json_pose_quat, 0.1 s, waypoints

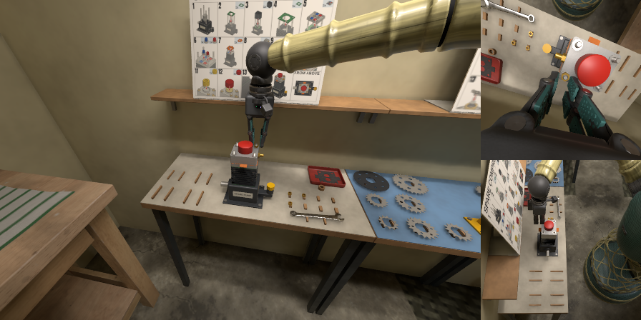R 678 -43 220, 0 1 -100, 10 100 1, 19. Camera 139 1 509, 82 2 -57, 2 -100 0
{"arm": {"position": [0.678, -0.043, 0.220], "rotation": [0.001, -0.048, -0.999, -0.004], "gripper": 0.019}}

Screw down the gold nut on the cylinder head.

{"arm": {"position": [0.674, -0.054, 0.220], "rotation": [-0.001, -0.315, -0.949, -0.005], "gripper": 0.000}}
